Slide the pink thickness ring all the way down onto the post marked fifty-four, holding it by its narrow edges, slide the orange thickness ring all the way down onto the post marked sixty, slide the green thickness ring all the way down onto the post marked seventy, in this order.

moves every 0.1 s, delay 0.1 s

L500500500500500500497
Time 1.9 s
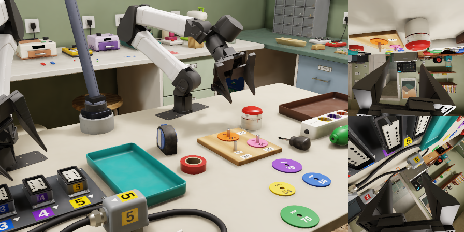C520 R432578402574554460564460566075 L550579514543551425590476535075

L501500493504498504500
L502500482511496509500
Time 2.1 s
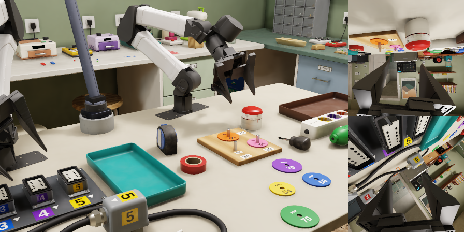C520 R432578402574554460564460566075 L550579513543551426590477536075

L504498472516494513500
L505499468519493516500
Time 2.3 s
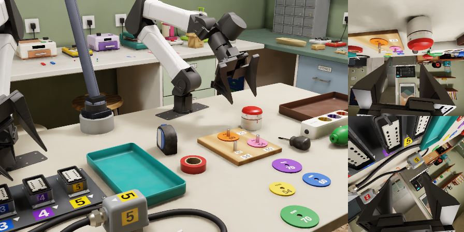C520 R432578402574554460564460566075 L551579509541561432591480537073

L504502466522493518500
L502506464524493520500
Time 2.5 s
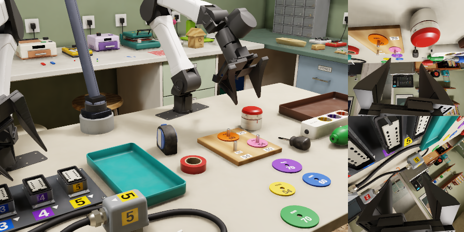C520 R432578402574554460564460566075 L552579502538573443590485540072

L502508464524492521500
L501510465525492521500
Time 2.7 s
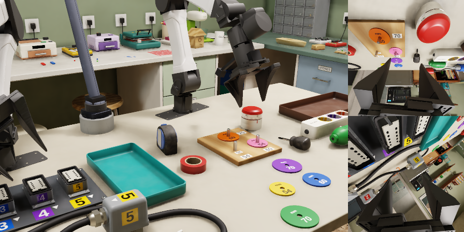C520 R432578402574554460564460566075 L553580494530585457590490543072

L501513468524493520500
L500516471524493520500
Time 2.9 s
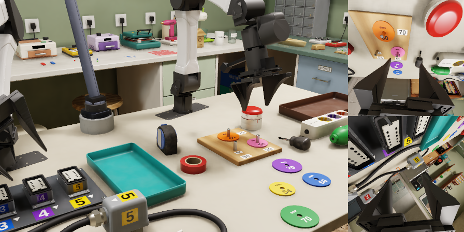C520 R432578402574554460564460566075 L554581487520594473588495547072

L500519479521493517500
L499520487517494513500
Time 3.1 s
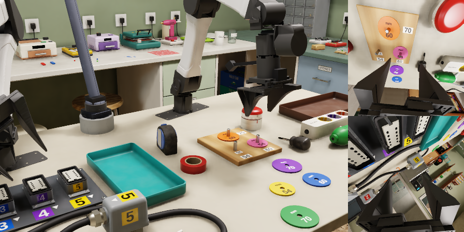C520 R432578402574554460564460566075 L555584481509599487586498551072

L498515495511497508500
L499507498505499504500
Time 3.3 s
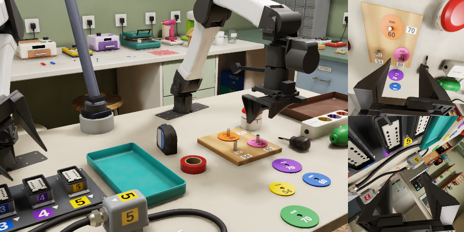C520 R432578402574554460564460566075 L554588479502600498584499554072

hold
hold
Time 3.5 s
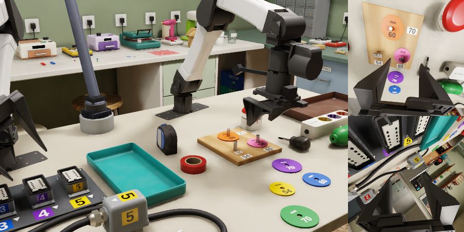C520 R432578402574554460564460566075 L555589479501600500584500554072

L498512494499499500500
L497523490498498499500
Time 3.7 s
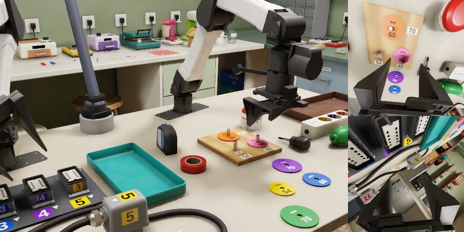C520 R432578402574554460564460566075 L555589478501600500584500554072

L496530491498498498500
L495528495498498498500
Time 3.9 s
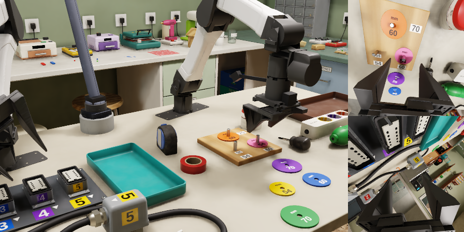C520 R432578402574554460564460566075 L554594476502600498583500555072

L496523498
L498517500499499499500
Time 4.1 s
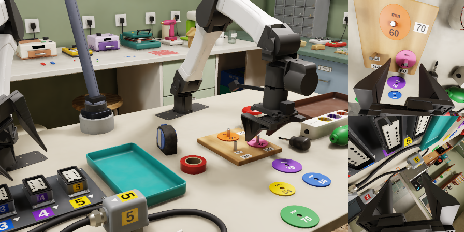C520 R432578402574554460564460566075 L553600475503600496583499556072

L499509500
L499504501
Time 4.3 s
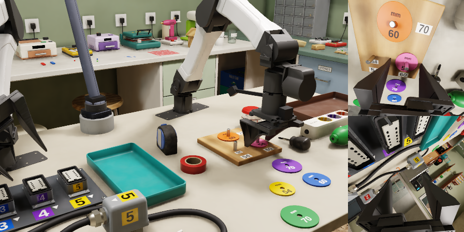C520 R432578402574554460564460566075 L553602475504600495582499557072

hold
hold
L499503501501500501493
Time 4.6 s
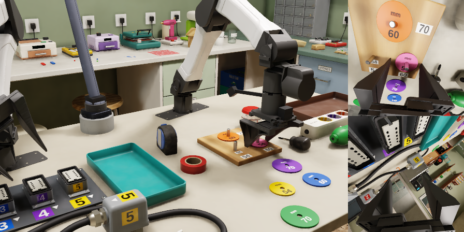C520 R432578402574554460564460566075 L553602475504600495582499557072

L499503501
L498503500501500500493
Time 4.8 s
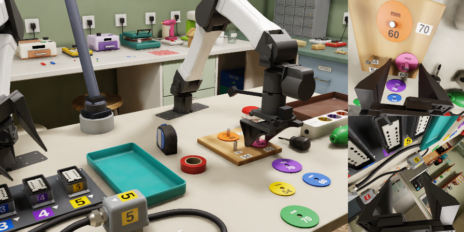C520 R432578402574554460564460566075 L553602475504600495582499557065

hold
L500503501501500500493
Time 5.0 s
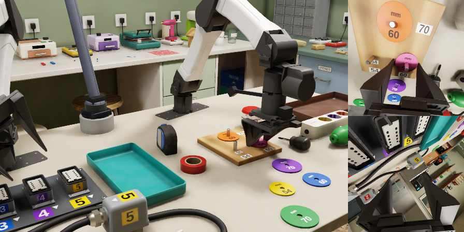C520 R432578402574554460564460566075 L553602475504600495582499557058

hold
L499503501500500501493
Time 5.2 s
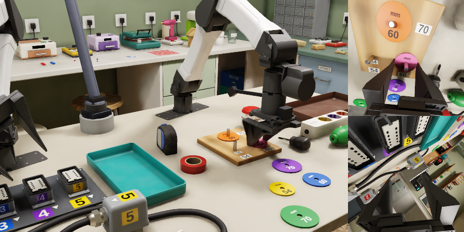C520 R432578402574554460564460566075 L553602475504600496582499557053

hold
L499498500
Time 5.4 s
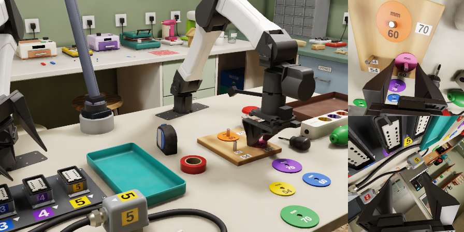C520 R432578402574554460564460566075 L553602475504600495582499557053

L500488500
L501480499
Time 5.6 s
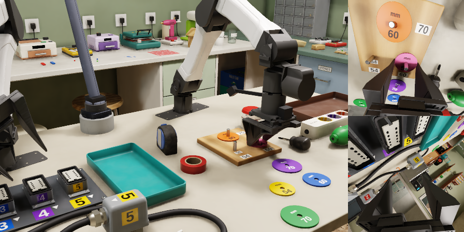C520 R432578402574554460564460566075 L553601476504600496582499557053

L502477500
L497475497499502500500
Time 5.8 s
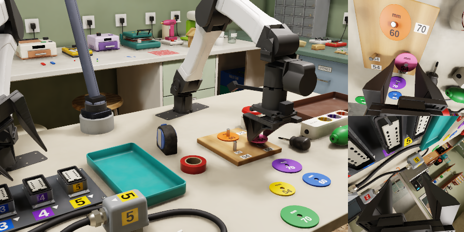C520 R432578402574554460564460566075 L553597475504600496582499557053

L489472492499505500500
L479476486499507499500
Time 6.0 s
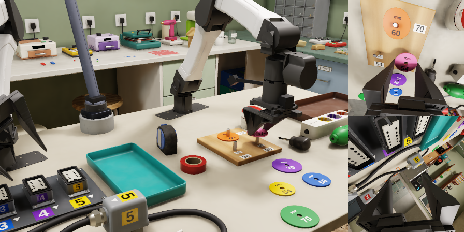C520 R432578402574554460564460566075 L552593475503600496583499555053

L467486480499509499500
L464498478499510500500
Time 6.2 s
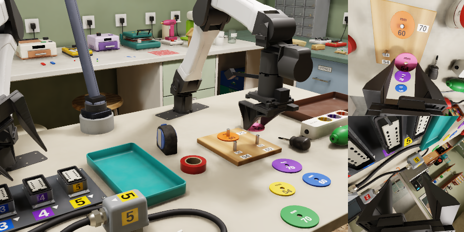C520 R432578402574554460564460566075 L548589472504600496586499551053

L470506480499509500500
L482511486500507500500
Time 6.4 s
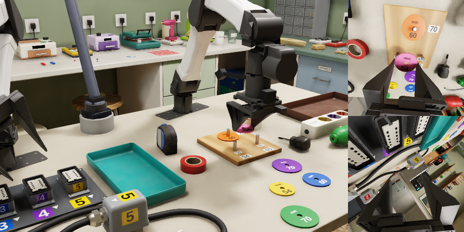C520 R432578402574554460564460566075 L540589468503600495589500545053

L490513492500506500500
L495511498
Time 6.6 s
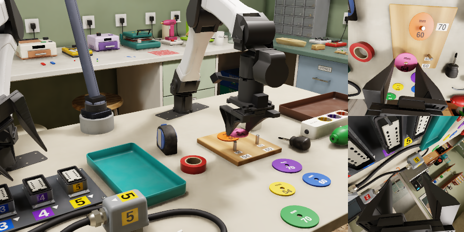C520 R432578402574554460564460566075 L537591465503600494591500541053

hold
L499504501
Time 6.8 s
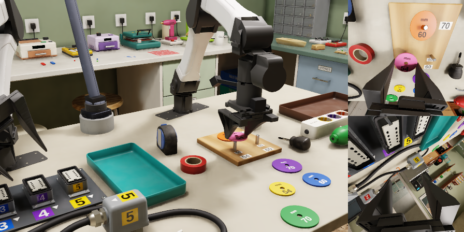C520 R432578402574554460564460566075 L537593465503600494592500539053

hold
L500501500
L499502500
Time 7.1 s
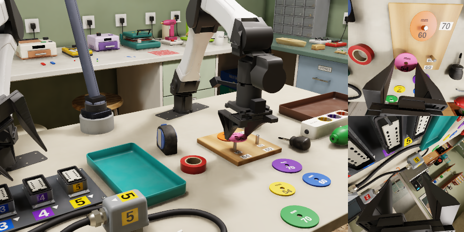C520 R432578402574554460564460566075 L537594465503600494592500539053

L496505499
L496507499
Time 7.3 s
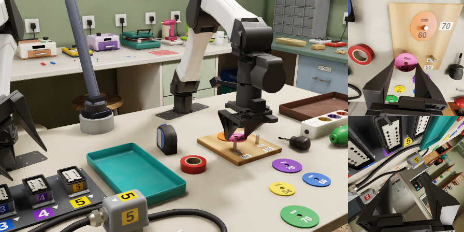C520 R432578402574554460564460566075 L536594465503600494592500539053

L497508500
L499508501
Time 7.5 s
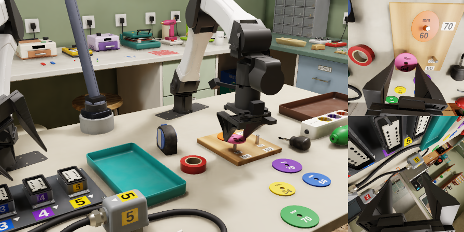C520 R432578402574554460564460566075 L536595464503600494592500539053

L500509502
L499508501
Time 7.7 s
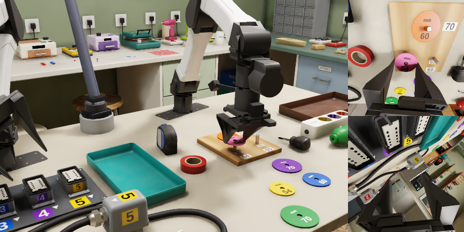C520 R432578402574554460564460566075 L536596465503600494592499539053

hold
L499503501
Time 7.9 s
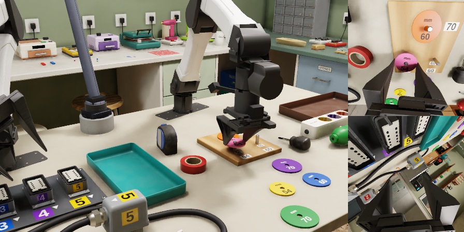C520 R432578402574554460564460566075 L536597465503600494592499539053

hold
hold
L500508501
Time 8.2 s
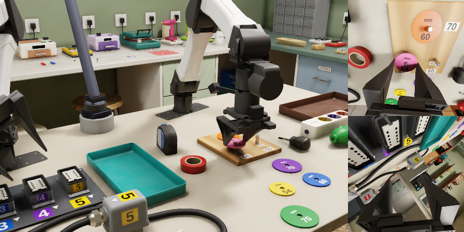C520 R432578402574554460564460566075 L536598465503600494592499539053

L501513501
L500514501
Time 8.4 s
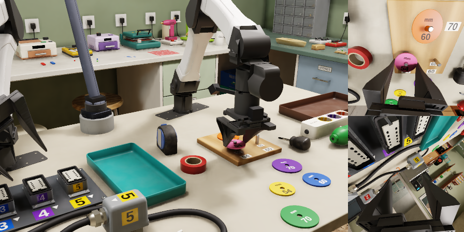C520 R432578402574554460564460566075 L536599465503600494592499539053

L500511500
L500507500
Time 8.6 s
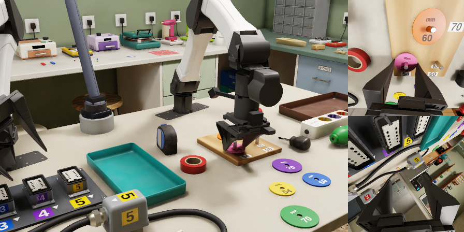C520 R432578402574554460564460566075 L536601465503600494592499539053

hold
hold
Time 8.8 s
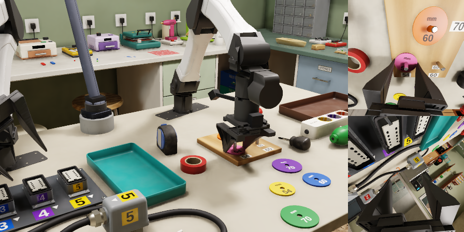C520 R432578402574554460564460566075 L536602465503600494592499539053

L500503501501501500522
hold
hold
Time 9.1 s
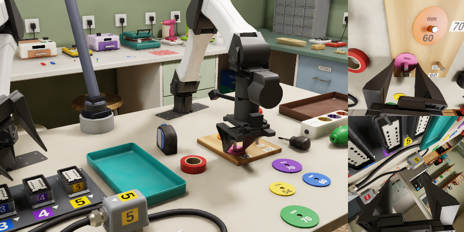C520 R432578402574554460564460566075 L536602465503600494592499538055

hold
L500498500500500501500
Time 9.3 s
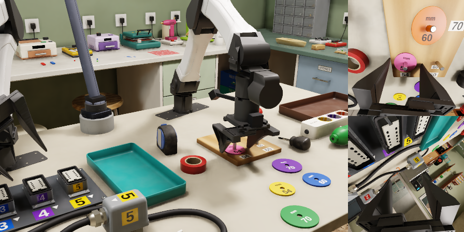C520 R432578402574554460564460566075 L536602465504600494592499538075

L499489500
L498478503
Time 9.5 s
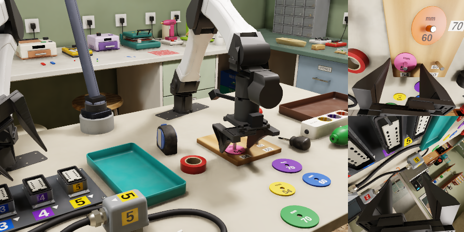C520 R432578402574554460564460566075 L536602465503600494592499538075

L500467509500498500500
L499467520499497500500
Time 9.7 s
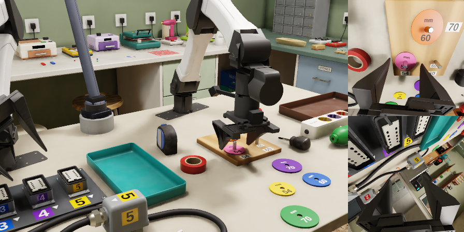C520 R432578402574554460564460566075 L536599466503600495592499538075

L498478534498496500500
L496491543499496499500
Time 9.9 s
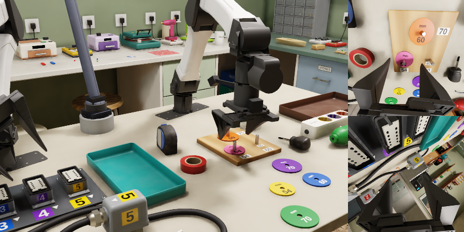C520 R432578402574554460564460566075 L536592469503600495592499540075

L495502544500496500500
L495510534500497500500
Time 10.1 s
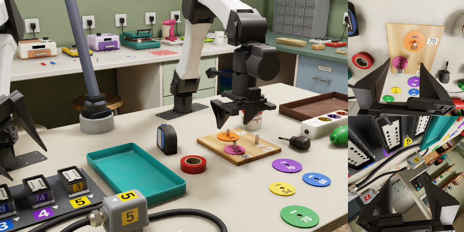C520 R432578402574554460564460566075 L535590477503600494591499542075

L498516521500497500500
L500515509
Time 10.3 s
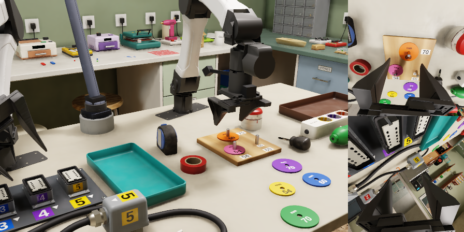C520 R432578402574554460564460566075 L534591485503600495590499545075

hold
L500502501
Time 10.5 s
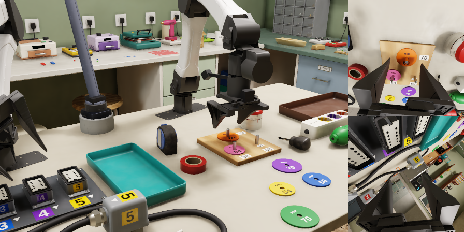C520 R432578402574554460564460566075 L534595487503600495589499546075

hold
hold
L502505500
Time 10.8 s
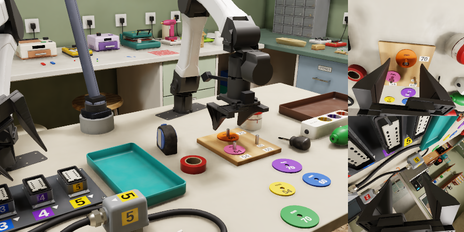C520 R432578402574554460564460566075 L534595487503600495589499546075

L502512498
L502515499
